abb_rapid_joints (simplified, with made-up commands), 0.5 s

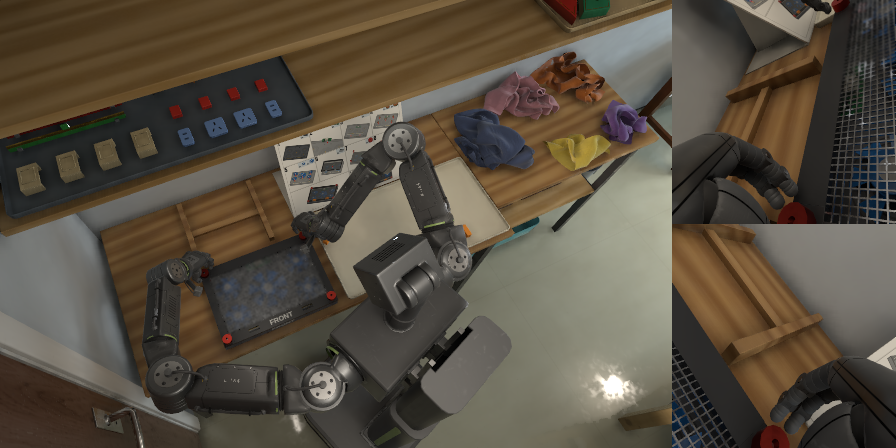R joints 117 26 -133 127 51 -63 117, 456 -87 57, -2 -1 -100, 100 -5 -2, 34, tips 13 16 105, 20 62 105, 5 63 105, -9 34 52, -18 34 47. L joints 95 50 -110 85 121 -46 -47, 565 203 55, -1 2 -100, -39 92 2, 36, tips 13 -15 105, 20 -64 106, 6 -63 105, -8 -34 53, -18 -33 48. Torso joints 602. Base. Camera -42 341 1362, 31 -36 -88, -70 -71 4
T_ROB_R: MoveAbsJ [117.0,26.1,-133.1,127.4,51.4,-62.5,116.9], v10, fine, tool0;
T_ROB_R: g_MoveTo 34.2;
T_ROB_R: Set_thumb [13.0,16.0,104.7];
T_ROB_R: Set_index [20.0,62.5,105.2];
T_ROB_R: Set_middle [4.9,63.2,105.1];
T_ROB_R: Set_ring [-8.6,33.6,52.0];
T_ROB_R: Set_little [-18.5,33.6,46.8];
T_ROB_L: MoveAbsJ [95.1,49.8,-110.1,85.2,121.1,-46.0,-46.7], v10, fine, tool0;
T_ROB_L: g_MoveTo 35.6;
T_ROB_L: Set_thumb [12.6,-15.3,104.8];
T_ROB_L: Set_index [20.4,-63.7,105.6];
T_ROB_L: Set_middle [5.7,-63.3,105.3];
T_ROB_L: Set_ring [-8.0,-34.3,53.3];
T_ROB_L: Set_little [-18.0,-32.7,47.7];
Set_torso [602.3];
Set_base [0.0,0.0,0.0];

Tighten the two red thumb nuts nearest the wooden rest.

T_ROB_R: MoveAbsJ [111.5,44.2,-129.6,120.9,69.1,-28.0,34.0], v150, fine, tool0;
T_ROB_R: g_MoveTo 34.9;
T_ROB_R: Set_thumb [13.1,15.8,104.7];
T_ROB_R: Set_index [20.0,63.0,105.2];
T_ROB_R: Set_middle [4.9,63.6,105.1];
T_ROB_R: Set_ring [-8.6,33.4,54.7];
T_ROB_R: Set_little [-18.0,33.6,48.3];
T_ROB_L: MoveAbsJ [103.9,51.1,-121.2,105.0,62.8,-40.4,51.8], v200, fine, tool0;
T_ROB_L: Set_thumb [12.8,-14.6,104.8];
T_ROB_L: Set_index [20.4,-63.1,105.6];
T_ROB_L: Set_middle [5.7,-63.6,105.3];
T_ROB_L: Set_ring [-8.0,-34.3,54.8];
T_ROB_L: Set_little [-18.1,-32.3,49.6];
